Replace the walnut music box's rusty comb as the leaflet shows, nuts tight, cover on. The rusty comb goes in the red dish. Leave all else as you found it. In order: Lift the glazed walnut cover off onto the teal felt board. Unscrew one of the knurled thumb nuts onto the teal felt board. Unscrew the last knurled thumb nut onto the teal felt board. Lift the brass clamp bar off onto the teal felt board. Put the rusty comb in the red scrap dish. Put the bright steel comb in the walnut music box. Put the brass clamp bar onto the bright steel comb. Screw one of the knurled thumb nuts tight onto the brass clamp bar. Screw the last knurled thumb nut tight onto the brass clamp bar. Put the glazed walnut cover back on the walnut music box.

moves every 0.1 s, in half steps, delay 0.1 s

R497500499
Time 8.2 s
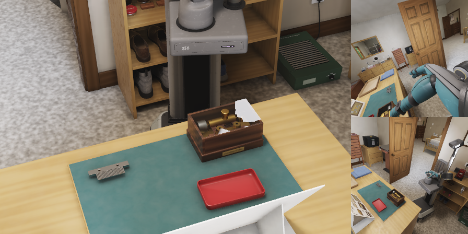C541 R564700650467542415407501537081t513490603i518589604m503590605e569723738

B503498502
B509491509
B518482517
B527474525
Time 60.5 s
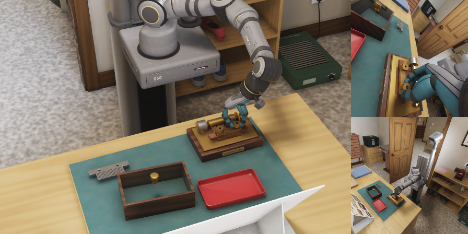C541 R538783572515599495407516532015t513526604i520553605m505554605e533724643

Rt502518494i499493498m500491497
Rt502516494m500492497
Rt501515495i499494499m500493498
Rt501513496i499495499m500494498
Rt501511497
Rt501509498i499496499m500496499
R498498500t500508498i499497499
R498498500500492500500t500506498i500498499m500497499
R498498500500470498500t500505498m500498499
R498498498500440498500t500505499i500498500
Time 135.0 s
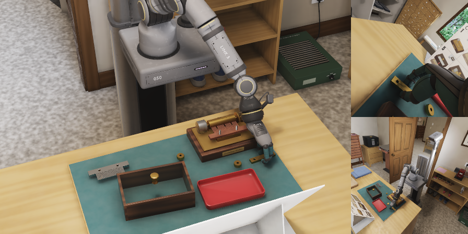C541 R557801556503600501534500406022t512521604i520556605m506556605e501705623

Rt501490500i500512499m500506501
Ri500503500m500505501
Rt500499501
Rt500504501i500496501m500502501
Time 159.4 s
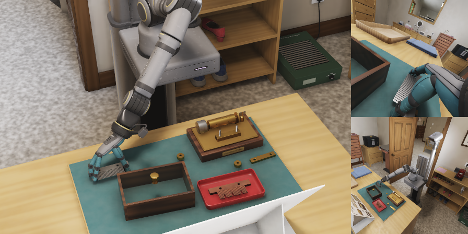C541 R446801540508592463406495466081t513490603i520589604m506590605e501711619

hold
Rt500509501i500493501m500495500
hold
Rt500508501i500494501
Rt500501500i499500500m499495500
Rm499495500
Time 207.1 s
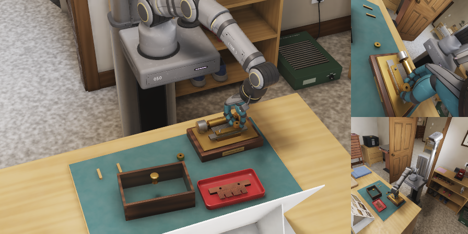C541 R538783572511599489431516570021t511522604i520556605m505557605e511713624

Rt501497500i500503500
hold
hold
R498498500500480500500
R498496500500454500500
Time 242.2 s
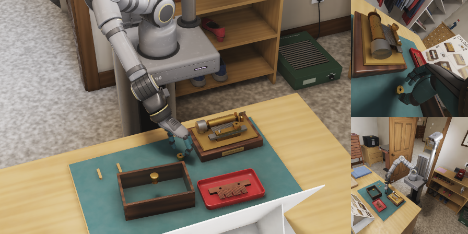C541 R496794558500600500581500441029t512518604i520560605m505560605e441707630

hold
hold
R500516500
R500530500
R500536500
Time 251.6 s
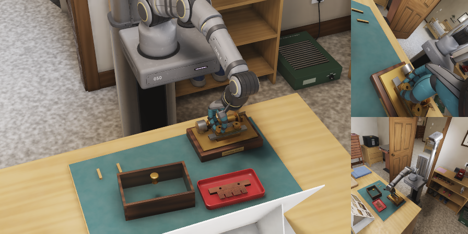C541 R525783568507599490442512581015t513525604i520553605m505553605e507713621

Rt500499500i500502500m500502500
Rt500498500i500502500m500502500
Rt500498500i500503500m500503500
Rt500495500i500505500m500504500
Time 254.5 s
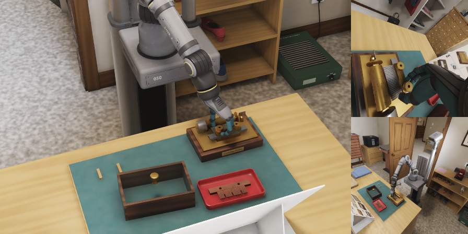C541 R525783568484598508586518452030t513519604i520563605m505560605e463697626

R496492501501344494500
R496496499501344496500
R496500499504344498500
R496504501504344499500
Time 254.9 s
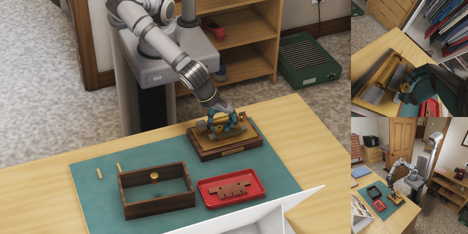C541 R525782568484599496596516521029t513519604i520560605m505560605e458710618

R496504502502344500500
R497504504502344500500
R496502502502346500500t500502500i500499500m500498500
R498502502502364502500t500505500i500496500m500495500
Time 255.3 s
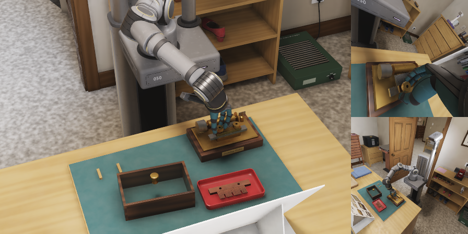C541 R525782567493599486549516586028t513519604i520560605m505560605e470721610

R498500502502390502500e560522494
R498500502500428502500t500504500i500496500m500495500
Ri499500500m500499500
R498500500500484502500t501515495i499494498m500493497
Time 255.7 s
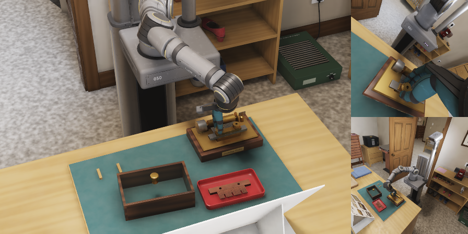C541 R525783568503599485487515598020t513523604i520556605m505556605e480725609

Rt503526489i498488496m500488494
Rt502519493i499492498m500491496
R498498500i499492498m500491496
Rt502521492i499491497m500489496
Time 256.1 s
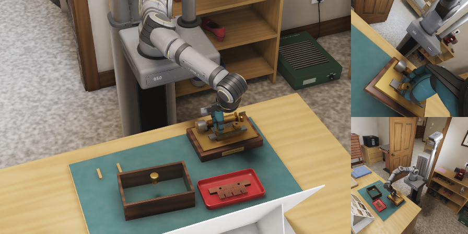C541 R525783567503599485480515597014t513527604i519553604m505554604e481725609

R498498500500502500500t502524490i499489496m499488495
R498496500498522500500t501518493i499492498m499491497
R500496502498546500500t501516494i499494498m500492497
R500494502498584500500t501515495i499495499m500493498
R502496502500616500500t502513496i499495499
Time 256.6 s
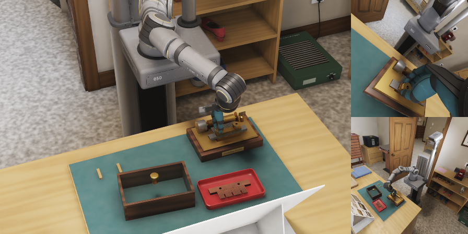C541 R525783567502599484489516598014t513527604i520553604m505554605e480725609

R502496500500640500500t502514495
R502496500500650498500i499494498m500492497e404460524
R502496498500656498500t501516495i499492498m500491497
R502496498500656498500
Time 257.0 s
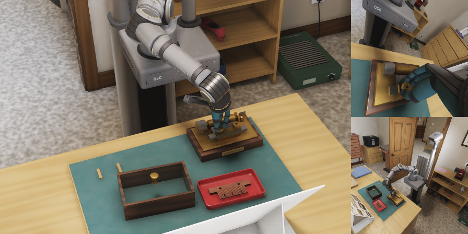C541 R525783568491599486551517584015t513527604i520554605m505554605e470721610

R500496498502654498500t501514496
R500498498499652496500t501513496i498493498m500492497
R499498496499646496500t500510497i498495498m500494498
R498498496500640498500t500508498i499497499m500496499
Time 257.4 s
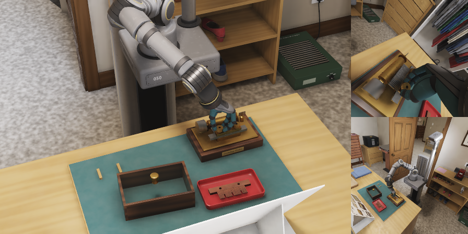C541 R525783568483599498598517509015t513526604i520553605m505554605e458706620

R498498496500630498500t500506498i499498499m500497499
R498498496500622498500t500505499
R496498499498614498500t500504499i500498500m500497499
R496498499498606498500t500505499i500498500
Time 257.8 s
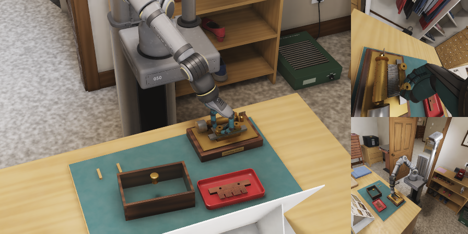C541 R525783568486599510581517444016t513525604i520554605m505554605e468692630

R496496499498600498500t500507498i500497499m500496498
R496496499500598500500i499496499m500495498
R496496499500596500500t500507498
R496496499498598500500t500509497i499495498m500494498e577490533
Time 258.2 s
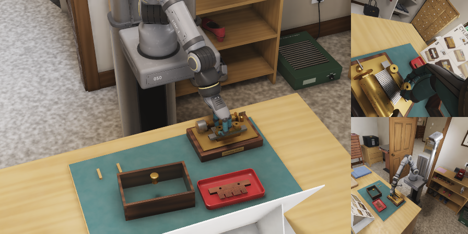C541 R525783568493599515546516413016t513526604i520554605m505555605e479687636

R496496499498602500500t501511497i499494498m500493498
R496496499498608502500
R496496499498616502500t501512496i499493498m500492497
R496498499498624502500
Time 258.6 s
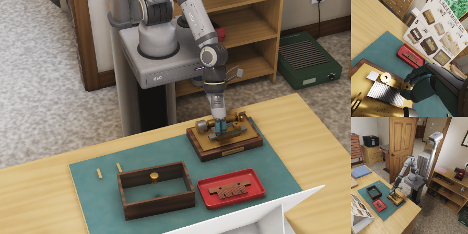C541 R525783568503599517488517402015t514526604i520554605m505554605e493686641

R496496499498632502500t500511497i499494499m500493498
R496498501498640502500t500510497m500494498
R496498501498646502500i499496499m500495498
R496498502500650502500t500508498i499497499m500496499
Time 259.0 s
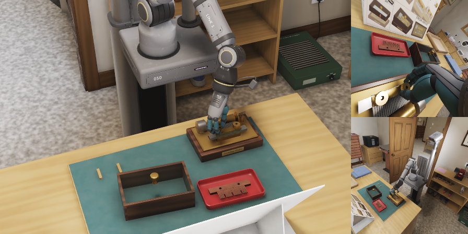C541 R525783568511599512433517427015t513525605i520553605m506553605e500690639

R496498502500654500500t500506498i499499499m500498499
R499498504500654500500t501505499i499500500
R499498504500656500500t501504499m500499499
R501498504502654500500t502506499m500498499e505570443
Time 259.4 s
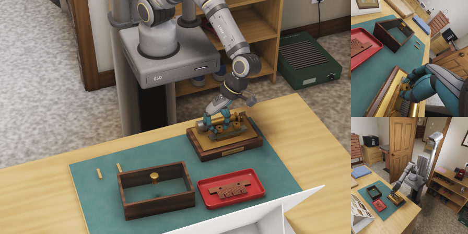C541 R525783568516599498402516509017t512524605i520553605m506554606e508702630

R501498504502634500500t502509498i500498499m499496499
R500498502502610500500i500497499
R498498502502572500500i500496499
R498498500t501505499i500498500m500497499
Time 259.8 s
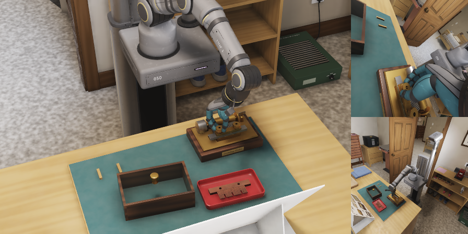C541 R525783568512599489427516567016t513525605i520554605m505554606e508709625

Rt500502500i500499500m500499500
Rt500499500i500501500m500501500
Ri500502500m500502500
Rt500498500i500503500m500502500
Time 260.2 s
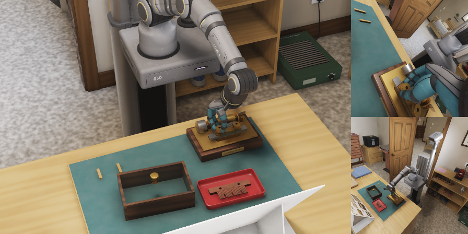C541 R525783568510599488439516578019t513523605i520555605m505555606e507711623

Rt500498500i500503500m500503500
Rt500495500i500505500m500505500
Ri500503500
Rm500502499
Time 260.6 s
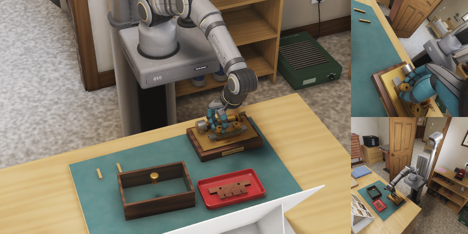C541 R525783568510599488439516578027t513520605i520559605m505560606e507711623

Ri500501500
R498498500500498500500
R498498500500478500500
R498496500500452500500
R500496498500410500500
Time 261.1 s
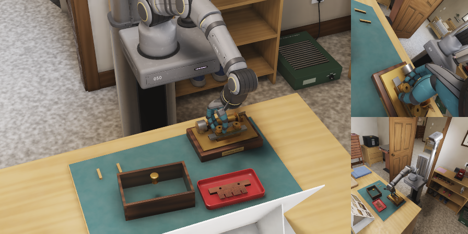C541 R525782568510599488435516575029t513518605i520560605m505560605e507710624

R500494498500376500500
R500496498500352500500
R498496498500340502500
R498498498500334502500e465422557
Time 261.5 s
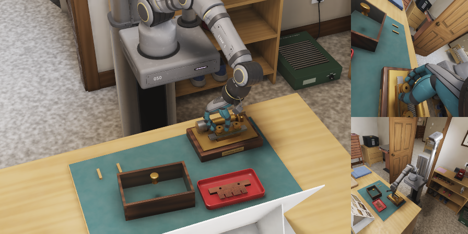C541 R525782568515599495407516532029t513518605i520560605m505560605e508704629

R500498498498332502500
R502498500498332500500
R502498502500332500500
R502498502500334500500
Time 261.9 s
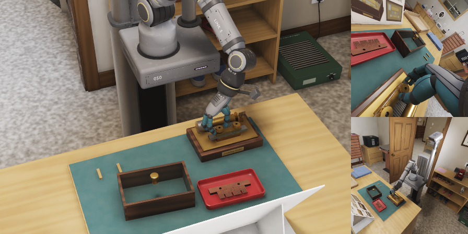C541 R525782567513599508416516447029t513518605i520560605m505560605e502692637

R502498502500334500500
R502498500498338500500
R500498500498342498500
R498500498498344498500
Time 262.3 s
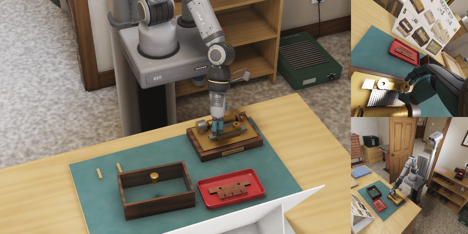C541 R525782568501599517489517402029t513518605i520560605m505560605e492686641

R498498496498344498500
R499494494498342496500e343566423
R501490494499340492500
R499486494501338492500
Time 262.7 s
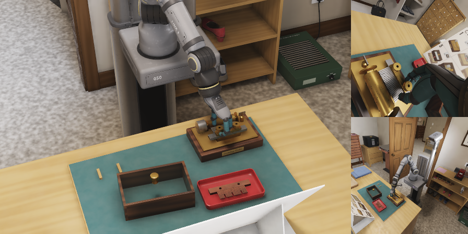C541 R525784569486598513566519427029t513518605i520560605m505560605e474689633

R498486496501336492500
R496490501503334494500i500495499
R496496499503332494500i500498500
R496502499503332496500
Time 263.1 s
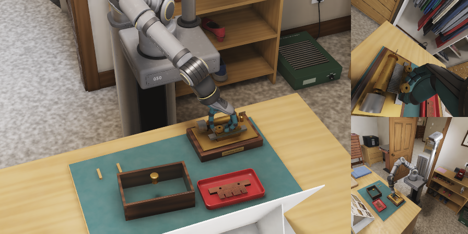C541 R525782568483598498598517504029t513518605i520561605m505560605e459706620

R496504501504334498500
R496504502504334499500
R494504503504334501500t500502500
R496504502504348503500t500506500i500495500m500495500
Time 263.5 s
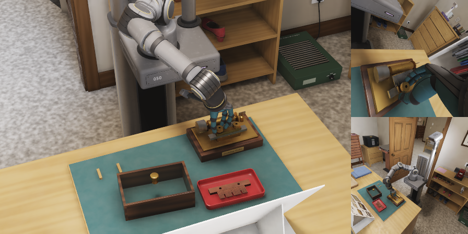C541 R525782567492599486558516580029t513518605i520560605m505560605e468720611

R496502502504374503500
R498500502504412503500t500505500i500495500
R498498502502448502500t500502499i500499500m501500500
Rt501509497i499496499m500497499
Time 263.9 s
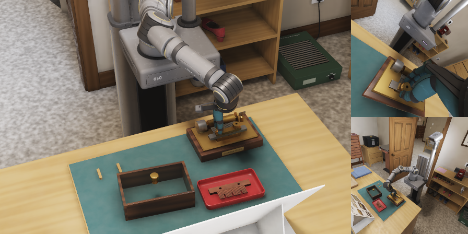C541 R525783568502599485487515598019t513524605i520556606m505556605e482725609

Rt501517494i499492497m500493497
Rt502519493i499490497m499491496
Rt502522491i499489496m499490496
Rt502523490i498489496
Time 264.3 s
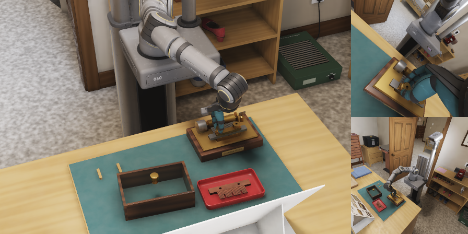C541 R525783567503599486480515597014t513527604i520553605m505554604e482725609

R498498502500516500500t502525490i498488496m500489496
R498498502500538502500t503526489e481506496
R500498502500574500500t503524490m500490496
R500498502500608500500t503521492i498491497m500491497
R500498500500634500500t502517494i498493498m500494498
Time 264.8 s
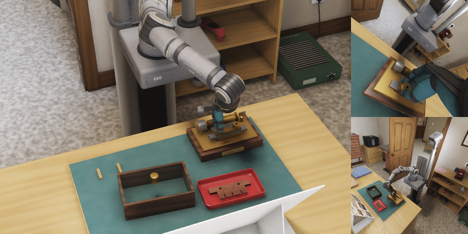C541 R525783568500599485495515599014t512527604i521553605m505554604e480725609

R500498500502648500500t502513496i498495499m500495499
R500498500502656498500t502511497i499496499m500496499
R500498500502658498500t501509498i499496499m500497499
R500498498500656498500t501507498i499497499m500497499e424426552
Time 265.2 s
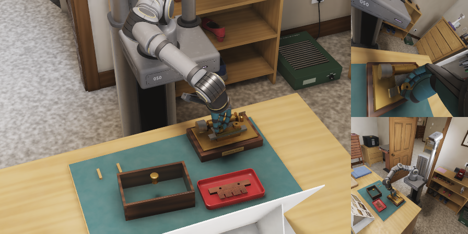C541 R525783568490599488563516576015t513527604i520554605m505555605e467720611

R500498498500654498500t501506498m500498499
R500500498500648498500
R498500498500642498500
R498500498500632498500t501511496i499495498m500495498
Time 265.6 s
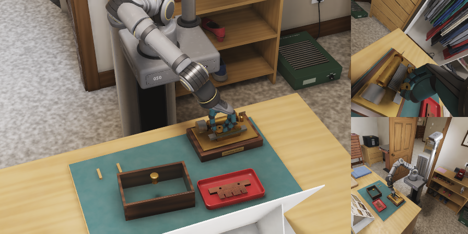C541 R525783568484599499599516505016t513526604i520554605m505555605e458707620

R498500498500624498500t502516495i499492498m500493498
R498500498498616498500t502519493i499491497m500492497
R498498498498608498500t503522492i499489497m500490496
R496498499498602500500
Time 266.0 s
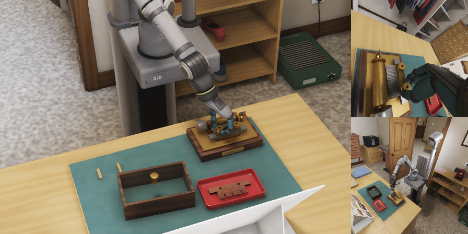C541 R525783568487599510579516441015t513527604i520554605m505555605e467693629

R496496499498598500500t503520492
R498496498498596500500t502518493i498491497m499491497
R498496498498596500500t502515495i498492498m499493498
R498496498498600500500t502513496i498493498m499494498e574498529
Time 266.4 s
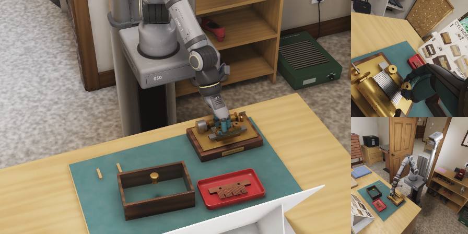C541 R525783568494599514538516409014t513528604i521554605m506555604e482686638

R496498499498606502500t501511496i498494498m500494498
R496498499498614502500t501509497i498494498m500495498
R496498499498622502500t501508498i499495499m500496499
R496498499498630502500t500509497i499494498
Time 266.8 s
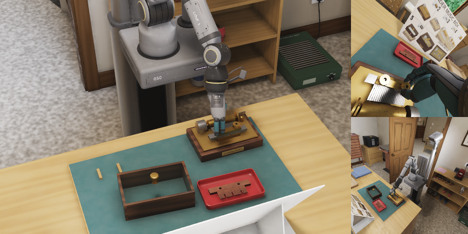C541 R525783568504599515477516404015t513527604i520555605m505555605e496687641

R496498499498638502500t500512496i499493498m500494498
R496498501498644502500m500495498
R496498502498650502500t501514496i499493498m500495498
R496498502500654502500
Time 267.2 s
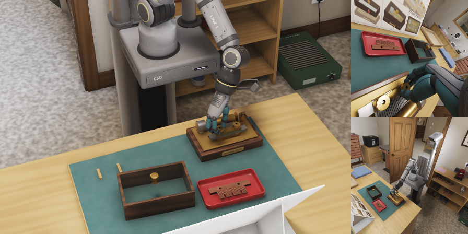C541 R525783568511599510424515437015t513526604i520553605m505554605e503691639

R496498502500654502500
R496498502500656502500t501513496i499495499
R498498502500656500500t501512496m500496499
R498498502500642500500t501510497i499496499m500497499
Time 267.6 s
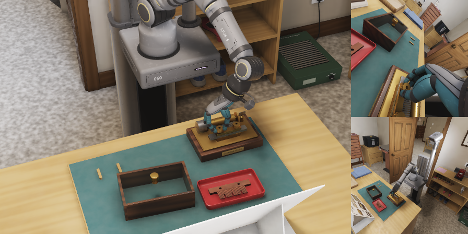C541 R525783568514599498402514514015t513526604i520553605m505554605e509702631

R498498502502618500500t501509497i499497499m500498499
R498500502502582500500t501507498i499498499m500498499
R498500502502548500500t501506498
R498498502t501503500i500499500m500499500
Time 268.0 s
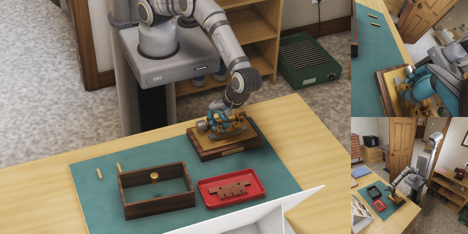C541 R525783568509599489435514575016t512525604i520553605m505554605e509712623

Rt500501500i501500500m500500501
Rt500499500i500501500m500501500
Ri500502500m500502500
Rt500499499i500503500m500503499
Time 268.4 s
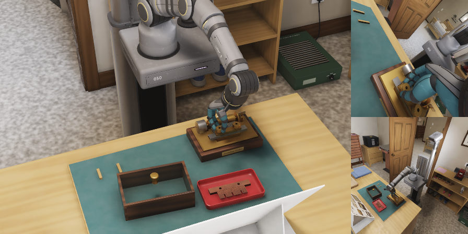C541 R525783568508599489440513579018t512523605i521554605m505555605e509712623

Rt500498500i500504500m500504500
Rt501495500i500505500m500504500
hold
Rt501497500
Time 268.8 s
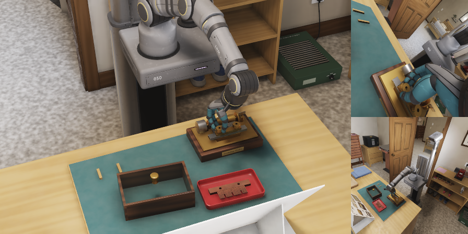C541 R525783568508599489440514579024t512521604i520558605m505559605e509712623

Rt500499500
R500498498500484500500
R498498498500460500500e499484510
R498496498500424500500
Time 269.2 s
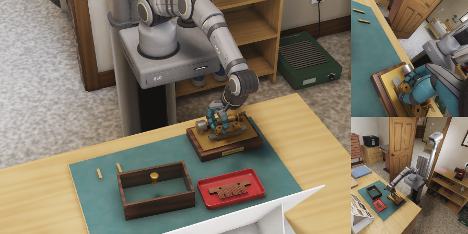C541 R525783568509599489437514576029t513518605i520560605m505560605e509712624

R498494498500386498500
R500496498500358500500
R500496498500342500500
R500496498500336502500
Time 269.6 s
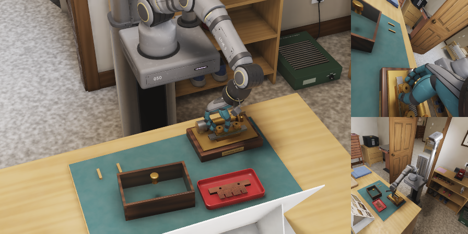C541 R525782568513599495409514538029t513518605i520560605m505560605e509706628

R500496500500332502500
R500498500500332502500
R502498502500332500500
R502500502500332500500
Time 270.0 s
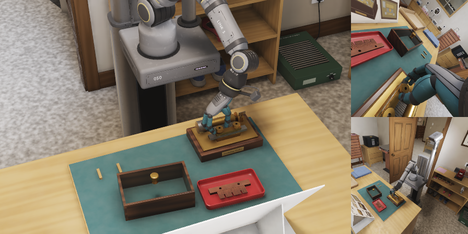C541 R525782567512599507413514453029t513518605i520560605m505560605e505693637

R502500502500332500500
R500498502500338500500
R500498502500344498500
R498498498498350498500e385500464
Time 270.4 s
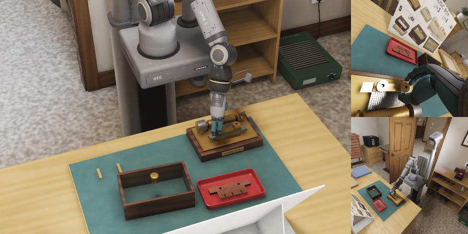C541 R525783568502599516482516403029t513518605i520560605m505560605e495686642

R498498496498354496500
R499496494498354496500
R501490494499350494500
R501486494501344492500
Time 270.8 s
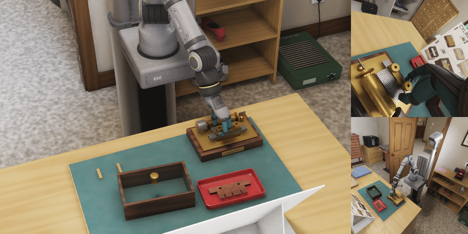C541 R525784569489599513558517420030t513518605i520560605m505560605e477687635

R499486494501338492500
R498490496503334492500
R496494499503334494500i500497500
R494500499503334496500
